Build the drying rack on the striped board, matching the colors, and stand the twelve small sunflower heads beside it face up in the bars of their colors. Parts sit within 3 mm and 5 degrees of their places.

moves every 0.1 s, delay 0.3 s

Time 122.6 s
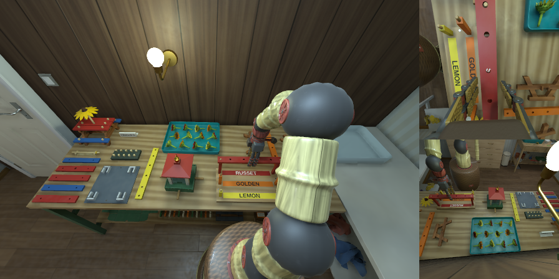C549 R556690381500600500501500600056e545548305

R510479513500507500500
R519483527500512500500
R525494538500516500500
R528505540499518500500
R528509539500519500500
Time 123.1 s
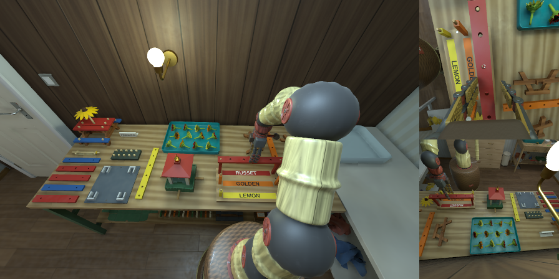C549 R560683388500600501511499599057e546547307

R527509537501518499500
R526508534501518499500
R525508533501518499500
R525509531501519500500
R525509530501519500500
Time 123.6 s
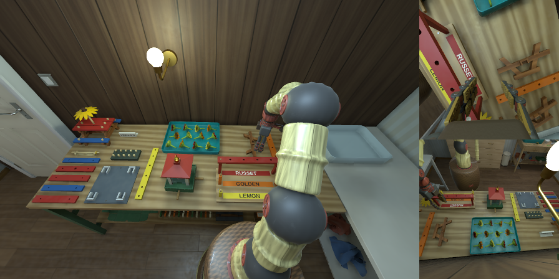C549 R575687408500600499543501590062e554558323

R524510528501518499500
R524509526501518499500
R522508524501518499500
R522509523501518499500
R522509521501518499500
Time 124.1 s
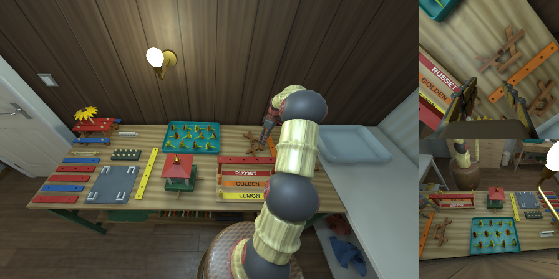C549 R588694424500600499572501570062e561571337

R522509519501518500500
R521508518501518500500
R520509516501518499500
R520509514501518499500
R519509512501518500500
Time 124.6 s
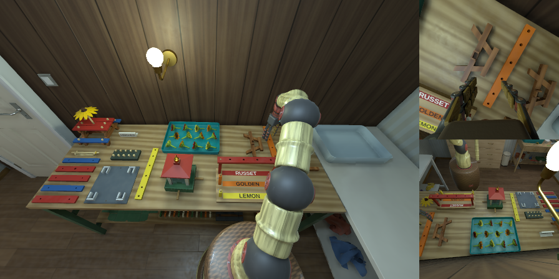C549 R600700436500600499591501542062e568585346

R518510511501518500500
R517511509501517499500
R514515506501513499500
R510517504501510500500
R505516502
